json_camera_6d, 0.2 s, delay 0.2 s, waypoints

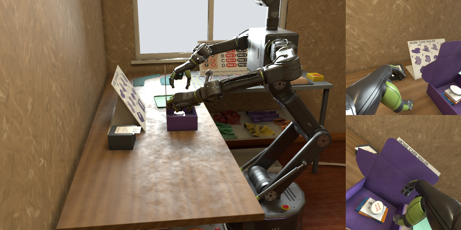R 38 -154 1799, -11 93 35, -99 -9 -7, 59, tips 16 10 124, 24 83 125, 6 84 126, -10 41 63, -22 40 57. L 32 -34 1495, -14 49 86, 98 17 7, 62, tips 15 -9 124, 24 -86 125, 6 -86 125, -10 -40 66, -21 -39 59. Base. Camera 1447, -2 -93 -36
{"right": {"position": [0.038, -0.154, 1.799], "rotation": [0.030, 0.351, -0.936, -0.994, -0.089, -0.065], "gripper": 0.059, "thumb": [0.016, 0.010, 0.124], "index": [0.024, 0.083, 0.125], "middle": [0.006, 0.084, 0.126], "ring": [-0.010, 0.041, 0.063], "little": [-0.022, 0.040, 0.057]}, "left": {"position": [0.032, -0.034, 1.495], "rotation": [0.114, -0.853, 0.509, 0.983, 0.171, 0.067], "gripper": 0.062, "thumb": [0.015, -0.009, 0.124], "index": [0.024, -0.086, 0.125], "middle": [0.006, -0.086, 0.125], "ring": [-0.010, -0.040, 0.066], "little": [-0.021, -0.039, 0.059]}, "base": [0.000, 0.000, 0.000]}

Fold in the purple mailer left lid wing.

{"right": {"position": [0.032, -0.213, 1.792], "rotation": [0.031, 0.352, -0.935, -0.984, -0.153, -0.091], "gripper": 0.058, "thumb": [0.015, 0.011, 0.124], "index": [0.024, 0.084, 0.125], "middle": [0.006, 0.084, 0.126], "ring": [-0.010, 0.041, 0.065], "little": [-0.022, 0.040, 0.059]}, "left": {"position": [-0.002, -0.041, 1.496], "rotation": [0.003, -0.933, 0.359, 0.985, 0.064, 0.158], "gripper": 0.063, "thumb": [0.015, -0.008, 0.124], "index": [0.024, -0.085, 0.125], "middle": [0.006, -0.086, 0.125], "ring": [-0.010, -0.040, 0.066], "little": [-0.021, -0.039, 0.060]}, "base": [0.000, -0.001, 0.000]}
